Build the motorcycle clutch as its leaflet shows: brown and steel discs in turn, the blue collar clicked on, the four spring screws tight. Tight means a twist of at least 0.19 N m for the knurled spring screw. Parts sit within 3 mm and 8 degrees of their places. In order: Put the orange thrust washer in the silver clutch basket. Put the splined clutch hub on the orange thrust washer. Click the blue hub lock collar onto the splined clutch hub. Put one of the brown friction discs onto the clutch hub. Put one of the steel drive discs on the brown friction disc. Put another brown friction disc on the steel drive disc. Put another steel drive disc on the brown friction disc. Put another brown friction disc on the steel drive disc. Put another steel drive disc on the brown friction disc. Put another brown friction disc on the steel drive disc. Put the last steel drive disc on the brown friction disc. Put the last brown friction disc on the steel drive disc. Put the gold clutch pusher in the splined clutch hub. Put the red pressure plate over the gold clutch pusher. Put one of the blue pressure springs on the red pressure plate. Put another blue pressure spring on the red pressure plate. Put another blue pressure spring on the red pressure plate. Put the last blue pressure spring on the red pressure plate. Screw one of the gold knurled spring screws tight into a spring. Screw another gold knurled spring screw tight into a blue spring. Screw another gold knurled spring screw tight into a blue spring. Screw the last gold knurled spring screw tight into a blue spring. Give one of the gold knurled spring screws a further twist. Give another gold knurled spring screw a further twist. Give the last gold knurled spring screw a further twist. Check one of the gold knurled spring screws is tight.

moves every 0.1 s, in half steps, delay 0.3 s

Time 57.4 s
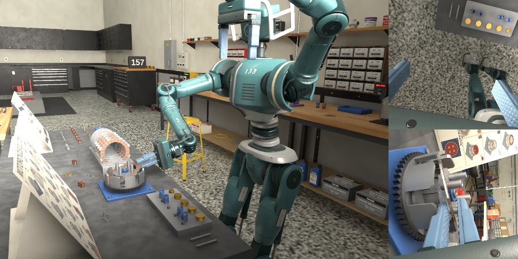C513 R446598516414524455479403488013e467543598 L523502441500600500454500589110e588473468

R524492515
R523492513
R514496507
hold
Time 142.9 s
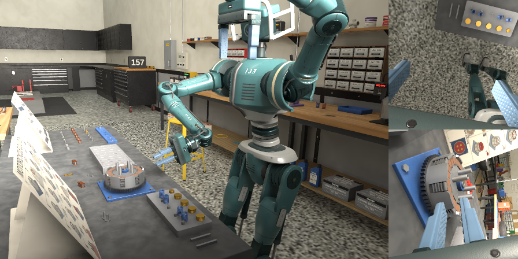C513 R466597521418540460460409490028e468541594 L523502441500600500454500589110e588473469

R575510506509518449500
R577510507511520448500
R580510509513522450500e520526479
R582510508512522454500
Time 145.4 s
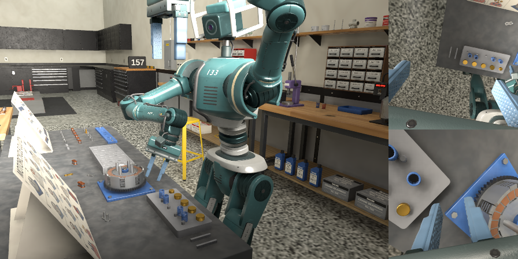C513 R460602490465593492407465502030e433552554 L481502407500600500454500589110e546473435

hold
hold
hold
hold
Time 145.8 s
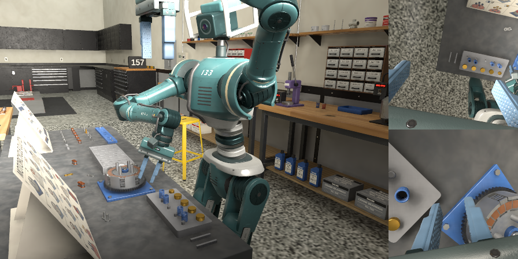C513 R459601489464593491407464502030e431552552 L479502406500600500454500589110e544473433

hold
hold
hold
R515504501501500494500e499492496
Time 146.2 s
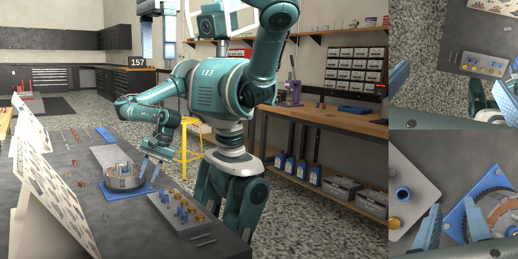C513 R458602489464593491407464502030e431552552 L479502406500600500454500589110e544473433

R531508503503502485500e499488494
R553510507506502472500e505504495
R570514509510504461500e512526499
R576516510509504459500
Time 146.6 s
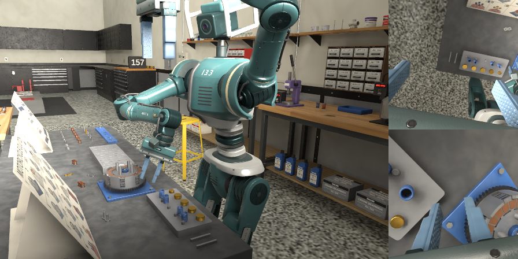C513 R462602489469595492405469502030e431551551 L479502406500600500454500589110e544473433

R568516509508504463500
R544516506505502476500
R519516502
R504512501
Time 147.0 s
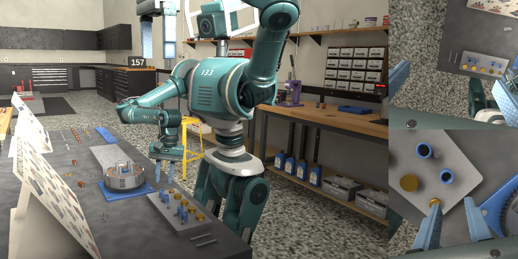C513 R476605491496600499400496504030e434557551 L479502406500600500454500589110e544473433

hold
R500500500
hold
R500502500
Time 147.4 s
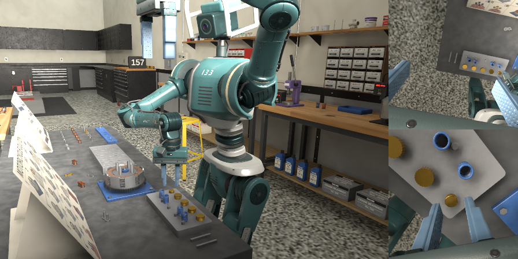C513 R479608491500600500400500504030e435559552 L479502406500600500454500589110e544473433

R502510500
R504522501
R504526499
R502526500
R502516500
hold
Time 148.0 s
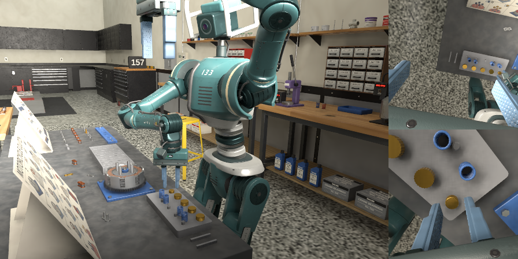C513 R479611491500600500400500504030e435561552 L479502406500600500454500589110e544473433

hold
R500500500500500500470
hold
hold
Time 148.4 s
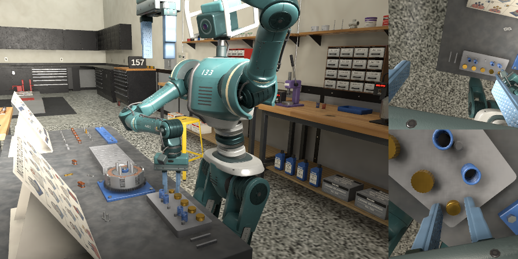C513 R480614491500600500400500504030e436562552 L479502406500600500454500589110e544473433

hold
hold
hold
R500486500
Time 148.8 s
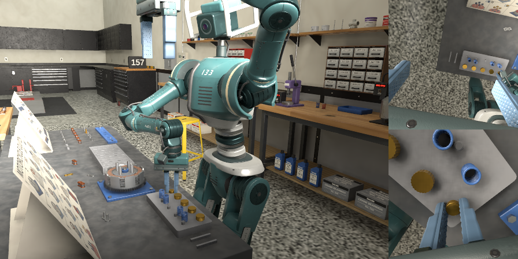C513 R480614491500600500400500504017e436562552 L479502406500600500454500589110e544473433

R496472501500502500500
R477460507500514500500
R456456514502528500500
R437452522502540500500
R430454526500548500500e463478545
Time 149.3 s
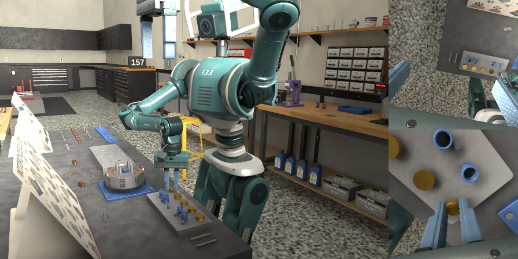C513 R479610491500600500400500505017e434560553 L479502406500600500454500589110e544473433

R427458531500554500500e458462548
R429462530500554500500e459458548
R431466530500552500500
R429468532500554500500e471470552
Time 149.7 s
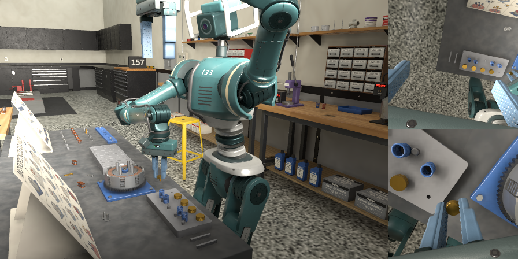C513 R464599497500600500409500541017e427554562 L479502406500600500454500589110e544473433

R426470537502554498500e471462556
R422474538500552498500e476470559
R428492537500544500500
R440510532500536500500
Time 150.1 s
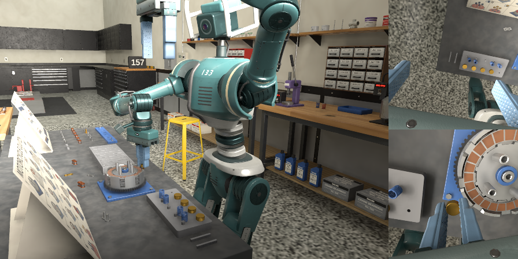C513 R450593503500600500428500569017e420547573 L479502406500600500454500589110e544473433

R463520518500522500500
R485522507
R498516500
hold
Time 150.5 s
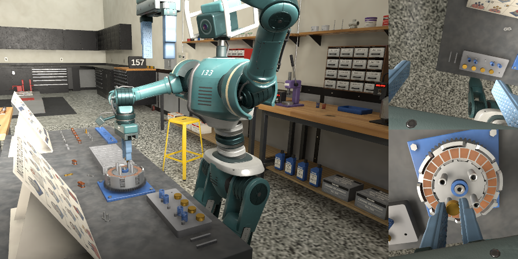C513 R436592510501600499453501588017e418547583 L479502406500600500454500589110e544473433

hold
hold
hold
R500502500
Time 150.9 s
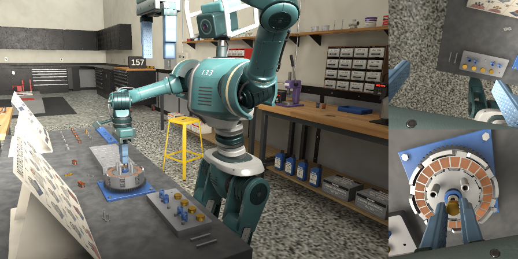C513 R436594511501600500453501589017e418548584 L479502406500600500454500589110e544473433

R500506500
R502512500
R502514500
R500516500
R500516500
R500514500
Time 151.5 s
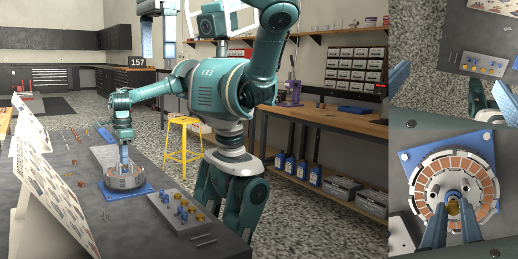C513 R436596510501600500453501588017e419549584 L479502406500600500454500589110e544473433

R500508500
R500504500
hold
hold
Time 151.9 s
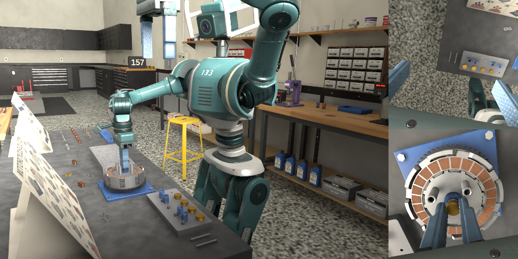C513 R436599510501600500453501588017e419550584 L479502406500600500454500589110e544473433

hold
R500500500500500500514
R500500500500500500509
hold
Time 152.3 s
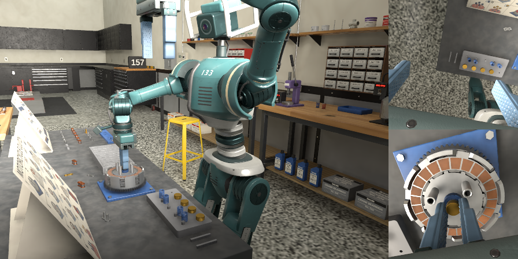C513 R436599511501600500453501588017e419550584 L479502406500600500454500589110e544473433

hold
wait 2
R500486500
R498474498
R483466498
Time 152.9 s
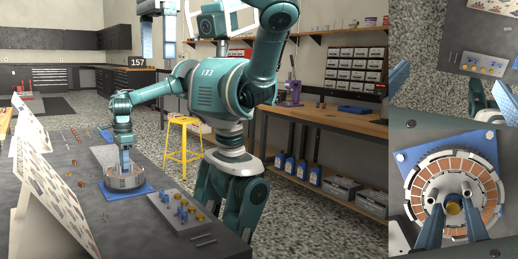C513 R436599511501600500453501588026e419550584 L479502406500600500454500589110e544473433

R464468496500500502530
R430478491499500504500
R403490489497500507500
R387500488494500510500e494478510
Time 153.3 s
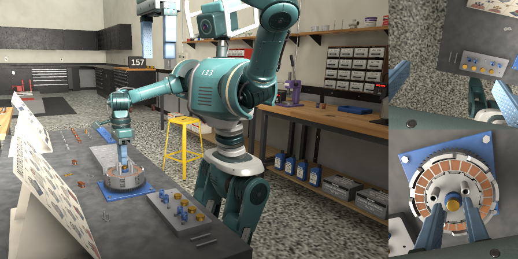C513 R432593510500600499453500588030e418547584 L479502406500600500454500589110e544473433

R383504489492500512500
R381510492493498514500
R384514493493498514500
R382520494493500514500
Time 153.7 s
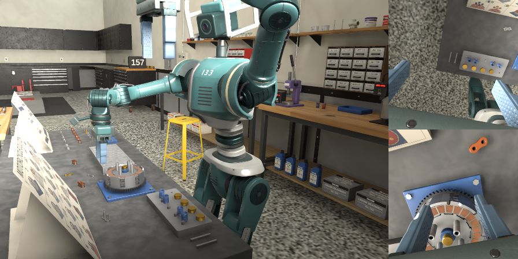C513 R407593507493600496453501588056e417543585 L479502406500600500454500589110e544473433

R384524495493500514500
R385532499495500513500
R392538502495498513500
R407544504494498512500
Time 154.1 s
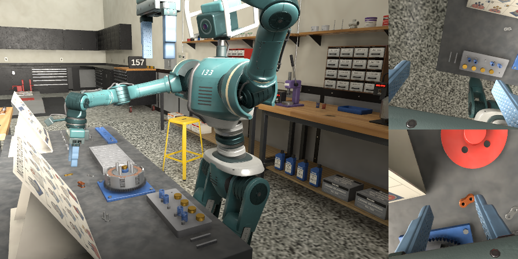C513 R385596507485599491453500588056e417543582 L479502406500600500454500589110e544473433

R428544506495500507500
R458538503
R484528500
R498518498
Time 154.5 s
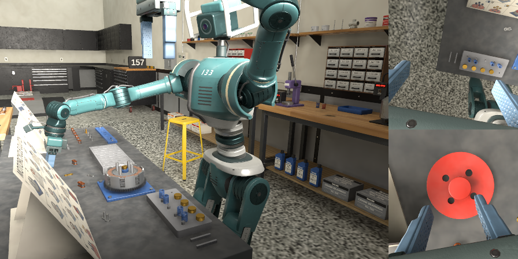C513 R364606508478597488452500588056e419545576 L479502406500600500454500589110e544473433

hold
hold
hold
R500506500500500502500
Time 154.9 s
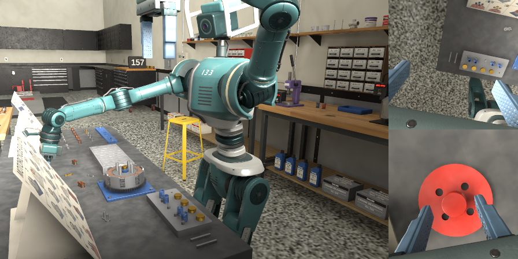C513 R363609508478597488452500588056e420547574 L479502406500600500454500589110e544473433

R500516500
R502526500
R502532500e503506495
R502528500
R500518500
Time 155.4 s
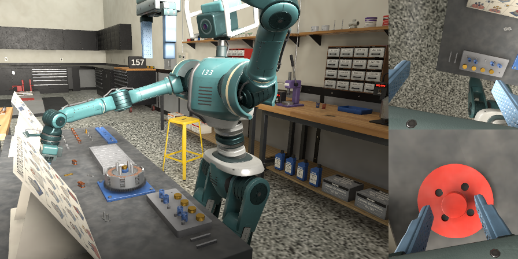C513 R363611508477597488452499588056e420548574 L479502406500600500454500589110e544473433

R500510500
R500504500
hold
R500500500500500500460
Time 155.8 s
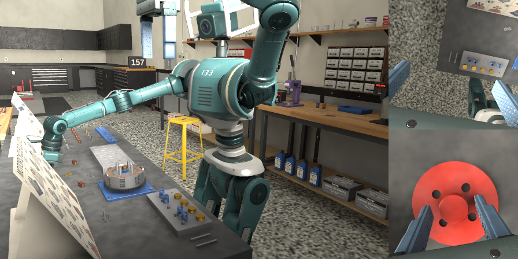C513 R363616508477597488452499588056e421549573 L479502406500600500454500589110e544473433

R500500500500500500460
R500500500500500500460
R500500500500500500460
R500500500500500500462
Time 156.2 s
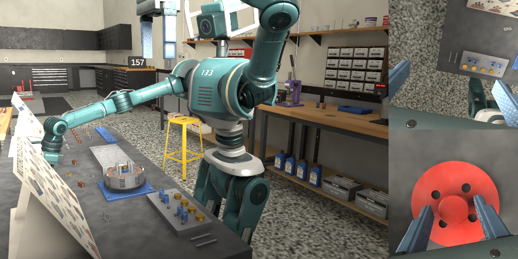C513 R363616508477597488452499588045e421549573 L479502406500600500454500589110e544473433

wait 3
R500488500
R504472499
R524456497
R550448495
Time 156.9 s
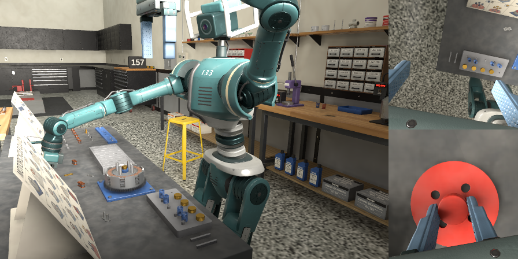C513 R363616508477597488452499588037e420549573 L479502406500600500454500589110e544473433

R572442494
R589440494
R600442496500502500500
R604446497e494482526
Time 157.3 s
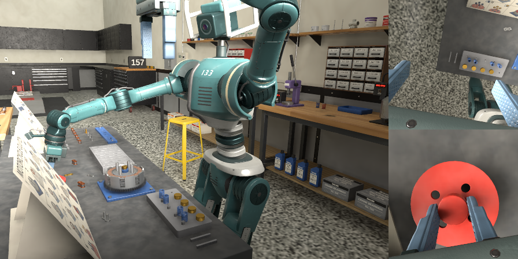C513 R370607507477597488452499588037e418546581 L479502406500600500454500589110e544473433

R607452501e495482522
R607458503
R610464506502502498500
R612470508
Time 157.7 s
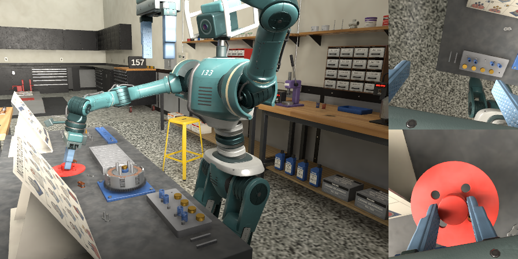C513 R391595506476596488453499588037e417543587 L479502406500600500454500589110e544473433

R615478511
R611486512
R601496512e502506483
R585504512500502498500e503508485
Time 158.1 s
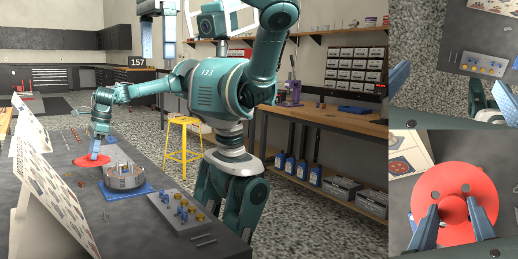C513 R417587508476597489454499589037e417543588 L479502406500600500454500589110e544473433

R553514509e504510489
R524520505
R506514501
hold
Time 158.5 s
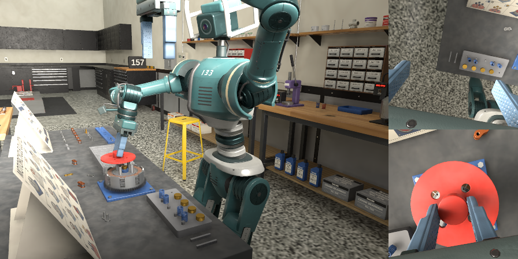C513 R434587510477597488454500589037e417545585 L479502406500600500454500589110e544473433

hold
hold
R500504500
R500508500
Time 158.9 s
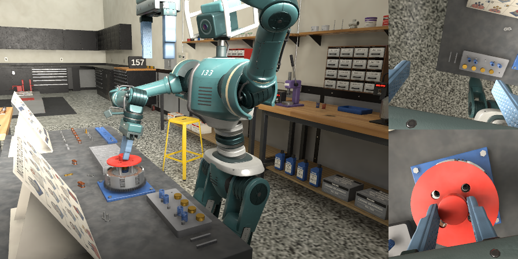C513 R436590510477597488454500589037e418546585 L479502406500600500454500589110e544473433

R500510500
R500512500
R500514500
R500516500500498500500
R500522500
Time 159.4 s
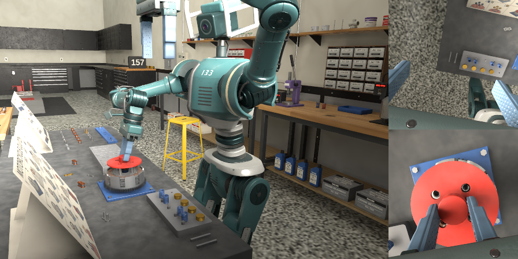C513 R436592510477597489454500589037e418547585 L479502406500600500454500589110e544473433

R500526500
R500522500
R500516500
R500508500
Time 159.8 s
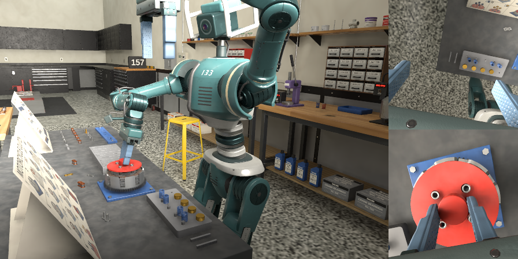C513 R436597510477597488454500589037e418549586 L479502406500600500454500589110e544473433

hold
hold
hold
hold
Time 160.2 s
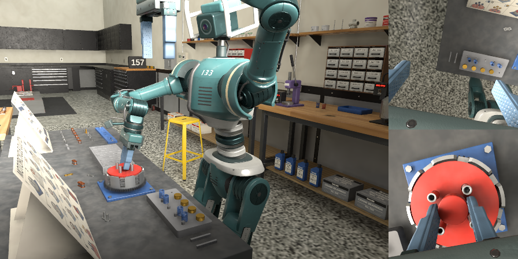C513 R435599510477597488454500589037e419550586 L479502406500600500454500589110e544473433

hold
hold
R500498502
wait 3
R500500500500500500514
R500500500500500500510
hold
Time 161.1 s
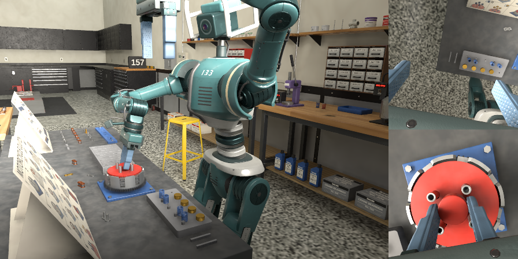C513 R436599510477597488454500589037e419550586 L479502406500600500454500589110e544473433

hold
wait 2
R502486500
R498472500500502500481
R484464500500510498500
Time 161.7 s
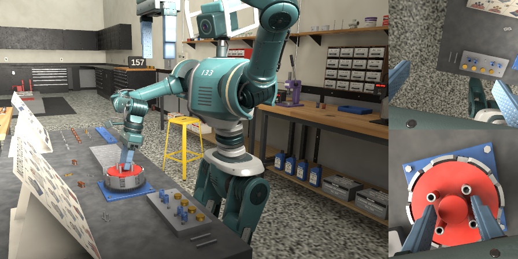C513 R436599510477597488454500589047e419550586 L479502406500600500454500589110e544473433

R467462501501518494500
R445466502501534487500
R433474503502546483500
R437480502503542487500
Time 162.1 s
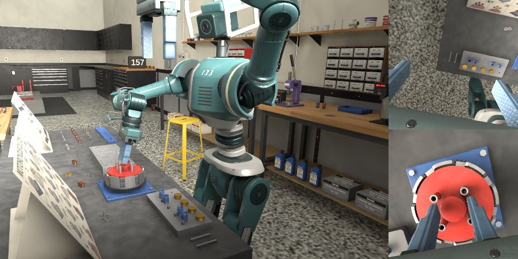C513 R432592511479597490460501592028e418547586 L479502406500600500454500589110e544473433

R453484502504530491500
R474490502501516496500
R492496500
hold
